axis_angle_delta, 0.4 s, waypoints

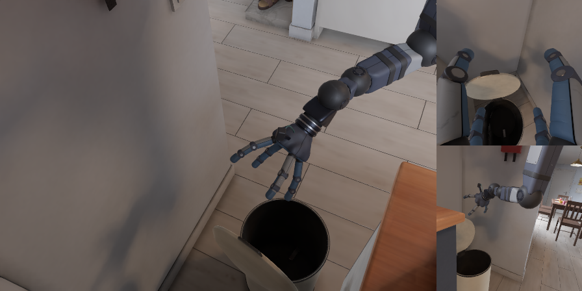R 447 -275 888, 75 -37 -54, -65 -51 -56, 150, tips 0 -86 147, 86 0 147, 0 86 147, -86 0 147. Base. Camera 863 -91 1682, -47 -34 -82, -46 88 -10

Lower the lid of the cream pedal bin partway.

position: -0.1 -0.1 0.0; rotation: 0.56 0.33 -0.76 0.4; thumb: 0.0 0.0 0.0; index: 0.0 0.0 0.0; middle: 0.0 0.0 0.0; ring: 0.0 0.0 0.0
base: -0.7 -6.1 7.1
